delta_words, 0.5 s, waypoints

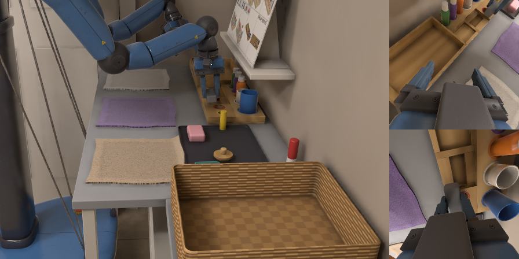R 76 552 1489, 11 99 1, 99 -11 11, 33. L -10 498 1825, 41 75 -52, -79 0 -61, 94. Base. Camera 624, 2 42 91, 100 -4 0

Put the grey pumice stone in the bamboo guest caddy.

R right 22 down 25 away 52 tipleft 4 close 5 L right 0 B500500500
